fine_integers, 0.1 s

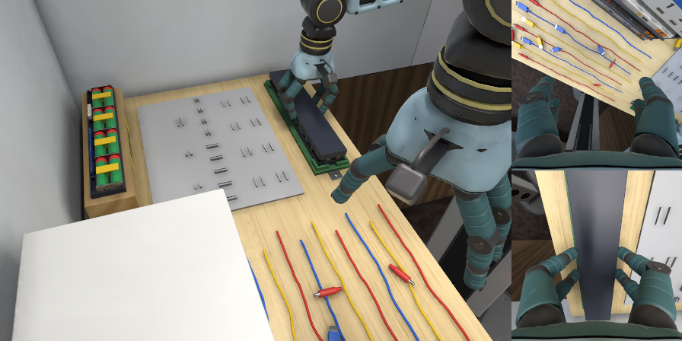R 145 -425 43, 4 -2 -100, 87 -49 5, 49, tips 18 -32 131, 19 34 131, -19 34 131, -19 -32 131. L 457 -84 268, 0 0 -100, 0 -100 0, 112, tips 19 66 131, 19 -66 131, -19 -66 131, -19 66 131. Base. Camera 716 -43 561, -51 -46 -73, -68 73 0
14457,-42548,4348,26792,15569,419,4929,1839,-3171,13059,1857,3378,13093,-1857,3380,13106,-1857,-3180,13093,45715,-8388,26761,-31396,-3,23,11170,1857,6612,13103,1857,-6614,13101,-1857,-6614,13101,-1857,6616,13100,0,0,0

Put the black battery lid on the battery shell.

14642,-42642,4196,26838,15600,361,3465,1838,-1816,12796,1857,1288,12614,-1857,1304,12628,-1857,-1351,12636,45724,-8395,26754,-31395,-2,29,11170,1857,6612,13103,1857,-6614,13101,-1857,-6614,13101,-1857,6616,13100,2,0,2
